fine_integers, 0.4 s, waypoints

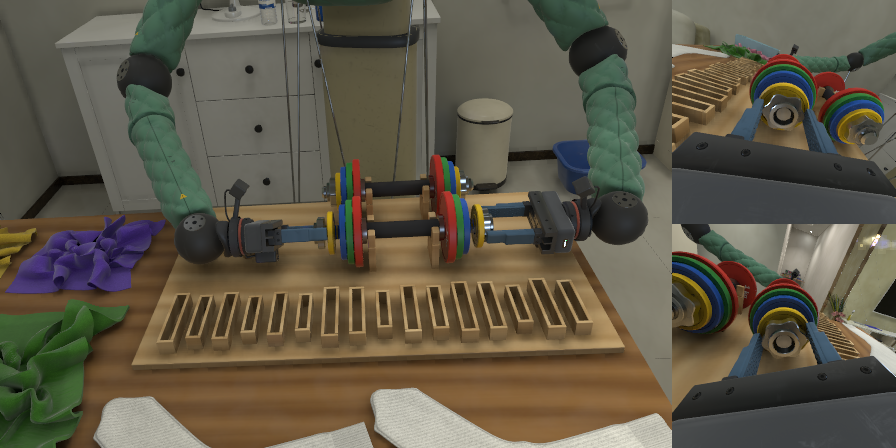R 719 140 76, -28 96 0, 84 24 49, 60. L 641 411 76, 27 -96 0, -96 -27 11, 55. Camera 1484 444 613, -79 -29 -54, -30 95 -7
71932,14007,7575,-6673,-16194,-13748,6015,64062,41128,7640,14482,-9717,13308,5545

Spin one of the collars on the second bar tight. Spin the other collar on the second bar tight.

71900,14006,7527,-12025,-10770,-7036,4291,64087,40958,7560,9956,-17557,19539,4293
